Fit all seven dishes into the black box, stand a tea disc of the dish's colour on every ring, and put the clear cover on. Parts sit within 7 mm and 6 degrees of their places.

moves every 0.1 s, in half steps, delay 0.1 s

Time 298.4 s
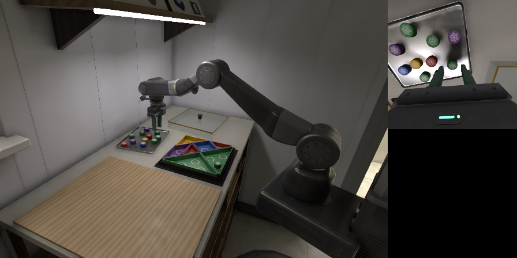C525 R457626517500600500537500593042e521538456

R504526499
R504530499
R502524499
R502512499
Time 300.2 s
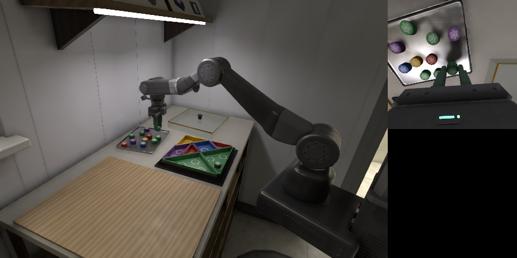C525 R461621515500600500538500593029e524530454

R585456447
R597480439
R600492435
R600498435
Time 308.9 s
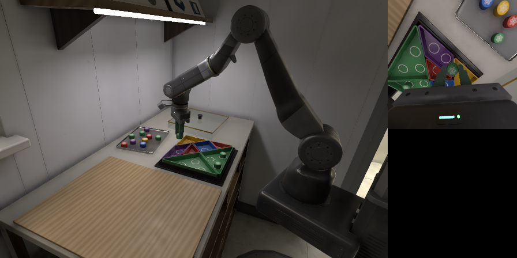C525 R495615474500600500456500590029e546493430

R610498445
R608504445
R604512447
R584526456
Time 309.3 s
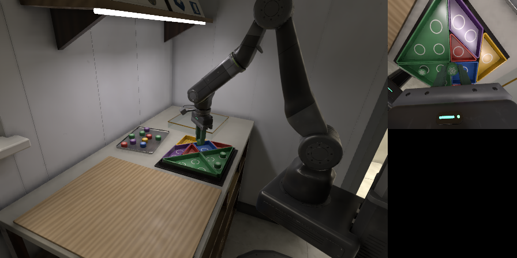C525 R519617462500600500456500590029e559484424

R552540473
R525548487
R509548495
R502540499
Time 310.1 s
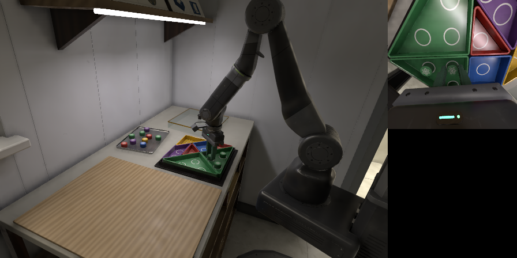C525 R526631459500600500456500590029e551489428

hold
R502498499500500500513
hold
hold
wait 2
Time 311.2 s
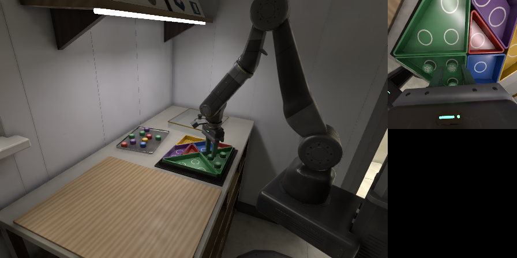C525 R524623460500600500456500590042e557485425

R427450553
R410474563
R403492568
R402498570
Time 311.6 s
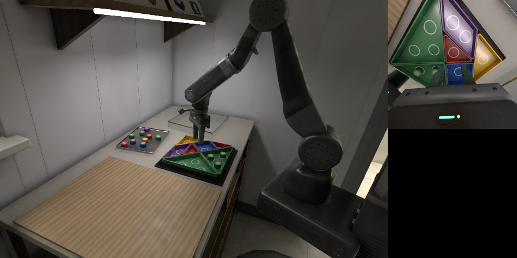C525 R506617472501600499456501590042e551490430

R402500570
R404500570
R404498570
R403498568
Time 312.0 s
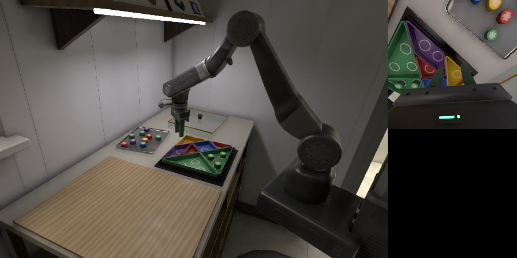C525 R486617486501600499457501590042e541499436

R403506568
R407516566
R427526553
R458536532
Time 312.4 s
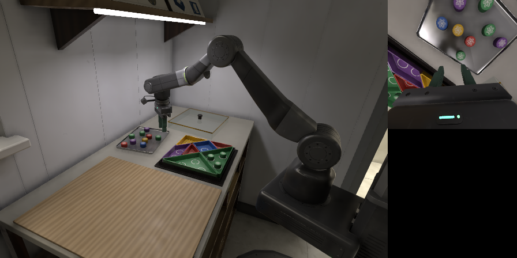C525 R464620501501600499456501590042e526520447

R481532513
R495520504
R500510500
R502506499
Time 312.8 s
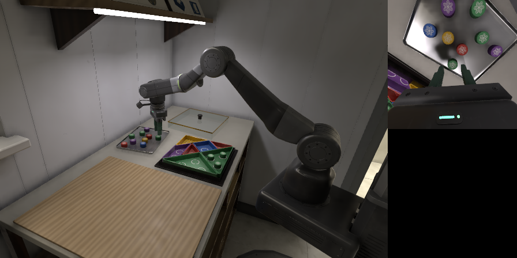C525 R461626503501600499456501590042e523526448

hold
hold
hold
R503512501
R503526501
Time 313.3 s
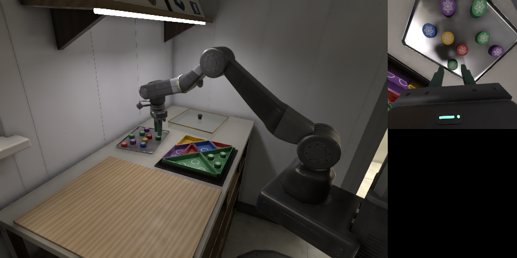C525 R461627503500600500456501590042e523526449

R502530499
R504524499
R502512499
R502502499
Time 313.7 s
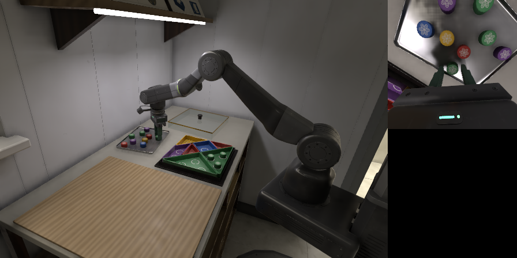C525 R461633503500600500456501590042e521529449

hold
hold
R502498499501500502483
hold
hold
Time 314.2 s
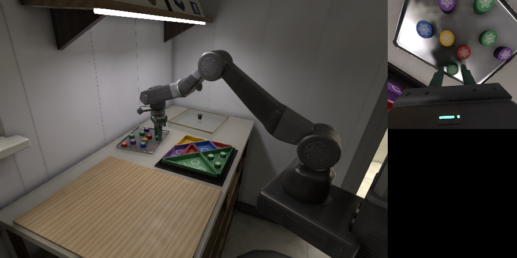C525 R461633503500600500456500590042e522529449

hold
R502494499
R502470499
R504444494500498500500
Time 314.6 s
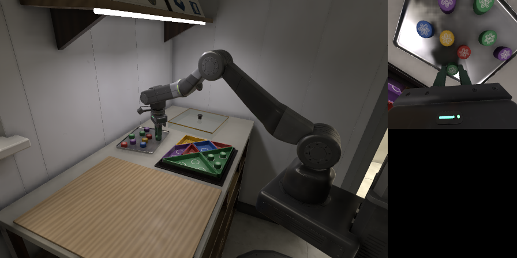C525 R461632503500600500456500590029e522527449

R519426470500496500500
R535424441499492498500
R549444415500490500500
R557474397500490500500
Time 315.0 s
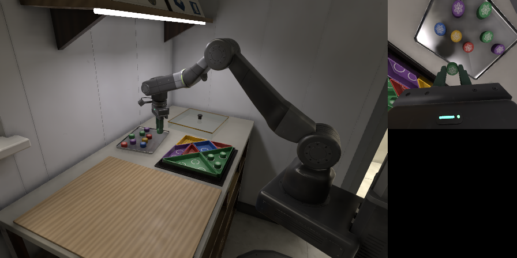C525 R466617495500600500453500588029e530511440

R562492392499490498500
R561496390499490498500
R563498389500490500500
R564500391498488501500
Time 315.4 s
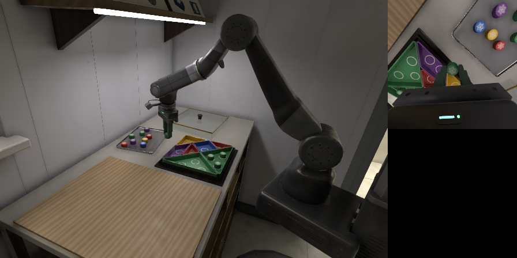C525 R479615471500600500446500584029e539497427

R562506394497490499500
R556516400499490498500
R542532426
R525546457498496501500
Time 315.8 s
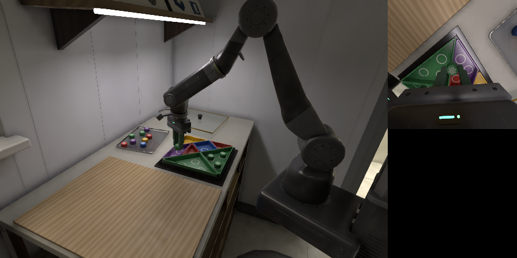C525 R492618449500600500440500580029e545490417

R511550483
R503546497
R501534502
R503522501
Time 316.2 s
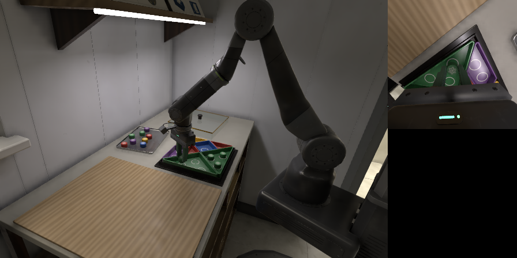C525 R494629445500600499439501579029e539495418

R502510499
hold
hold
hold
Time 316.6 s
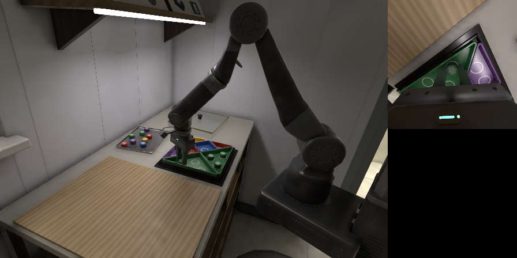C525 R494631445500600500439500579029e538495418

R504498501500500500512
hold
hold
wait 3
R502486499
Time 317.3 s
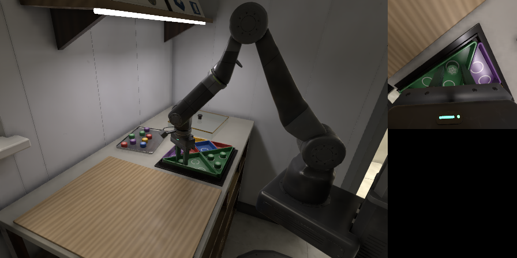C525 R494631445500600500439501579041e538495418

R500462500
R489442517501506502500
R468436543501516504500
R449450566500524506500
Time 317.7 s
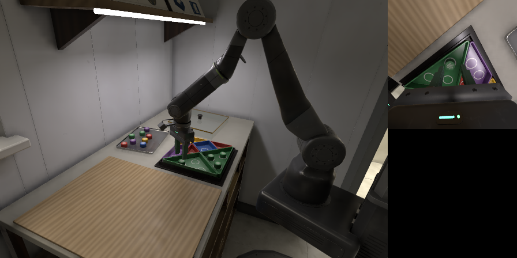C525 R491620450499600500443499582041e543492418

R435472582500528506500
R430490590500530506500
R429498593501530508500
R429498593499530509500
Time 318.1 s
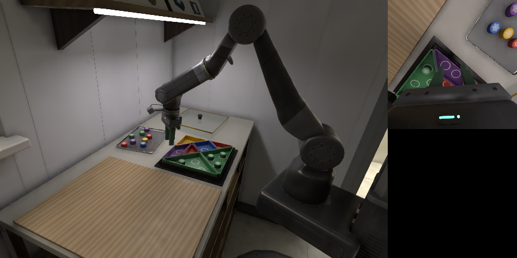C525 R475617468494600500463497593041e537499428

R429498593499530509500
R429498593499530509500
R428498591499530509500
R430498590499530509500
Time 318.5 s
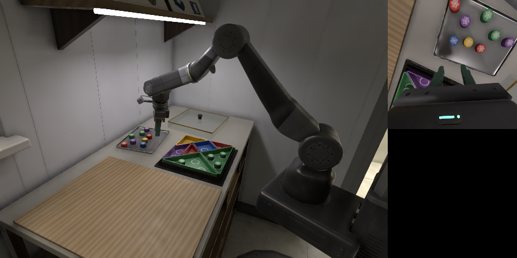C525 R458617489488599501485497599041e529512439

R430500590499530509500
R430506590497528510500
R432514585497526510500
R447526567498522507500
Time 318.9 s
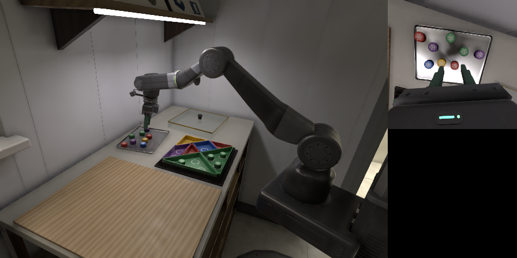C525 R443619508483599501507500600041e520532450

R470534540499512504500
R487532517
R498520505
R500510500
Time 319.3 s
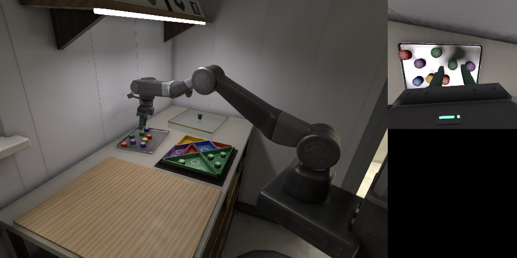C525 R438625514482598502512501599041e517543453

R502504499
hold
hold
hold
hold
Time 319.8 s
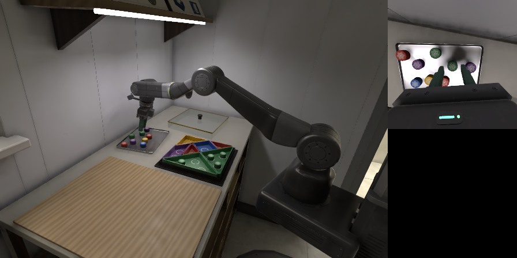C525 R438626514481598502512500599041e517544453

R502512499
R499526498
R499530498500502500500
R502524499
R504512499
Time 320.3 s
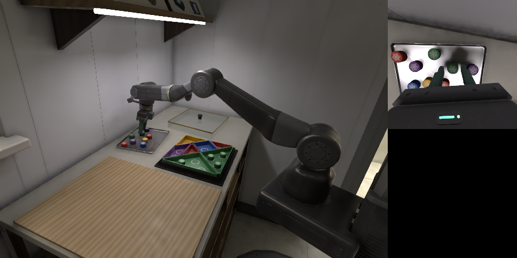C525 R437632514481598502513500599041e515547454

hold
hold
hold
R503498501500500500484
hold
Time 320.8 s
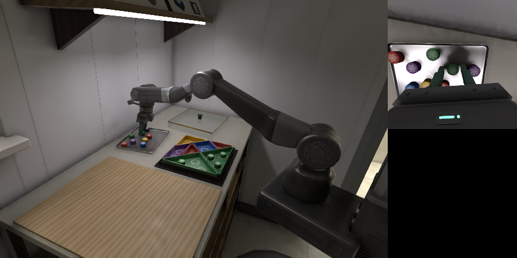C525 R438633514481598502513500599041e515547454

hold
hold
R502494499
R502470499
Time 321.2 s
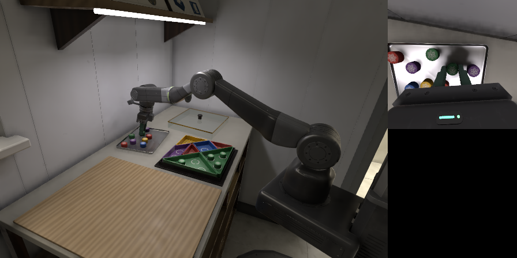C525 R438632514482598502513500599029e515547454

R506444494501498502500
R527424474501490502500
R549424451500484500500
R570444429500478500500
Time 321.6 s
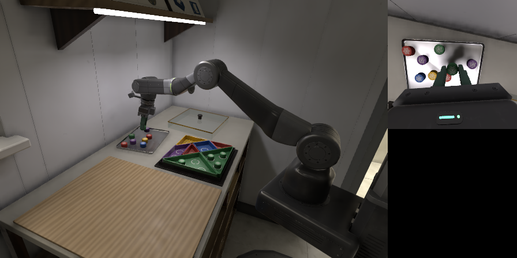C525 R443618508480598501507500600029e521530450

R585474415499474498500
R590492411499474498500
R589498410499474498500
R590500407499474498500
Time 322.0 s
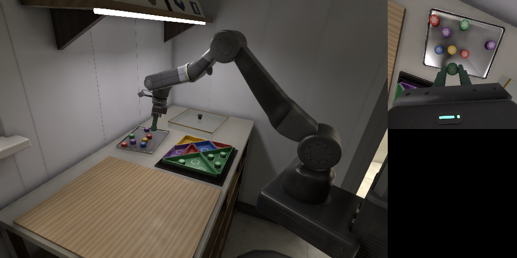C525 R462615490481598498487500599029e533508440

R591498409499474498500
R591498409497474499500
R591500409498472501500
R591500409500472500500
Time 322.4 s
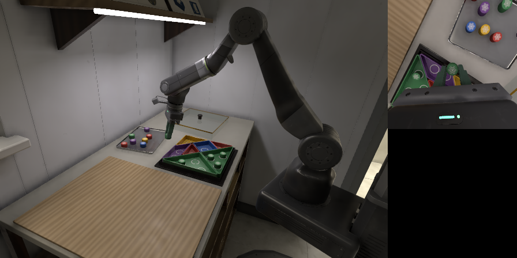C525 R481615470481598494467500594029e545494430

R591498409499474498500
R589498410499474498500
R589500410499474498500
R589506410499476498500
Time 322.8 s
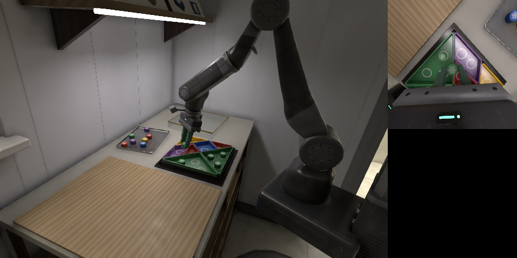C525 R499615453483598491451500587029e553486423

R584516418498478501500
R560532441498484501500
R535546467
R514550487499498498500
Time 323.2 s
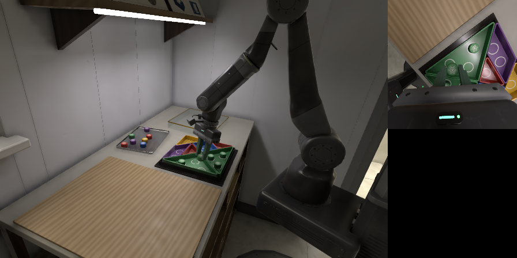C525 R515622437485598488439500580029e558482416

R505546496
R500536500
R501524502
R503510501
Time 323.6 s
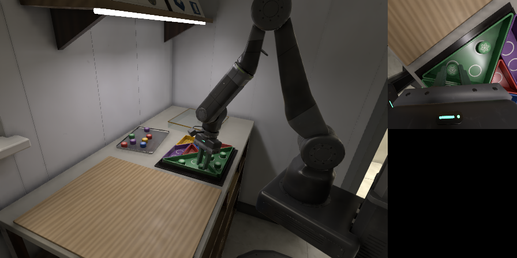C525 R515630437485598488439501579029e551487419

hold
hold
R502498499500500500513
hold
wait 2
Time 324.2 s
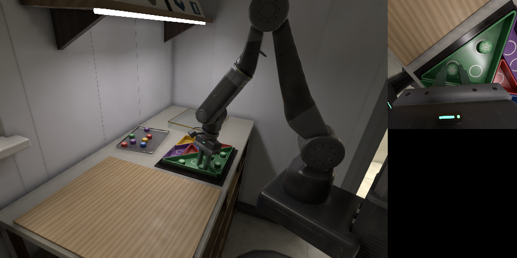C525 R515630437485598488439501579029e551487419

hold
hold
R500486500
R500460500
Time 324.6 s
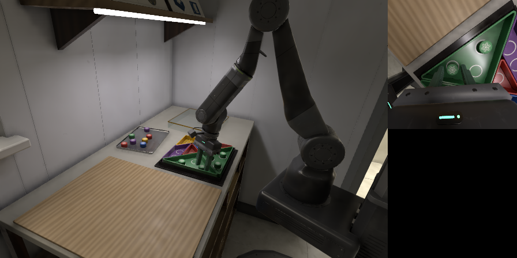C525 R515629437485598488439501579042e552486419

R482440515501506502500
R450436539501518502500
R424452561500526500500
R409476572501532502500
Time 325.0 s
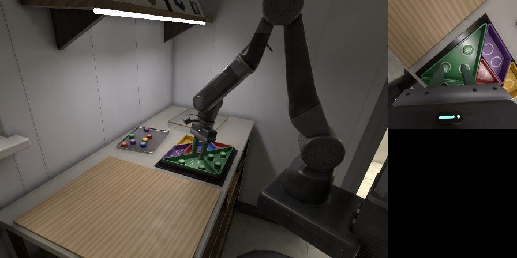C525 R505617444483598490449500586042e557483418

R402494577501534502500
R402498577501536502500
R402500579501536502500
R402500577501536504500
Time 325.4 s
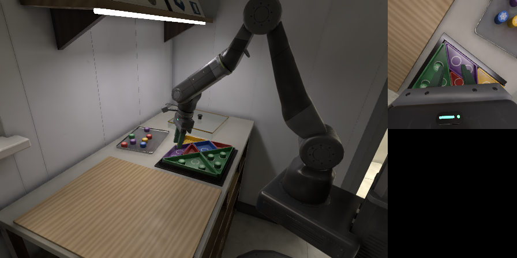C525 R483616461481598495473500596042e546492425

R402500577501534504500
R404498576501534504500
R404498578501536504500
R402498577499536504500
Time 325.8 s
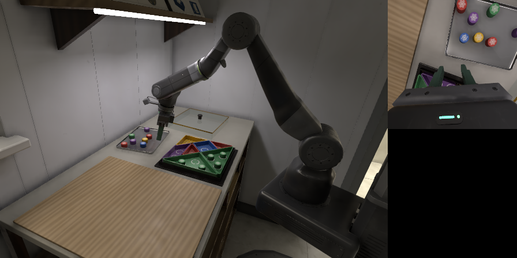C525 R461617478479598501500499600042e533504433

R402498577499534504500
R402498577501534502500
R406504575501534502500
R409514574499532504500
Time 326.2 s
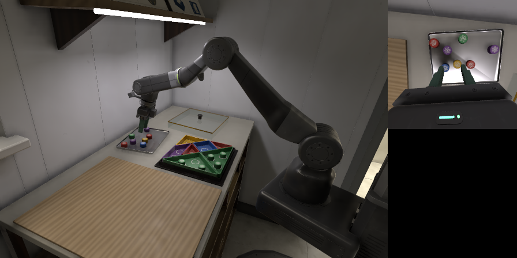C525 R439617494479597506526500597042e520523440

R427526559499524504500
R455536535501514504500
R480534515
R493520505501502502500
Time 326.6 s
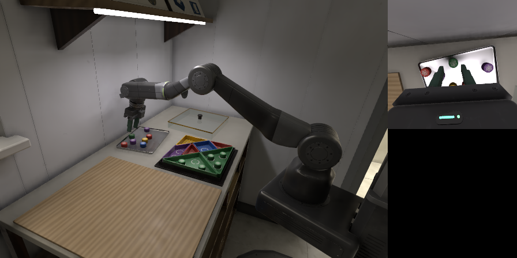C525 R427623503478597509538500593042e513540445

R500510500
R502506499
hold
hold
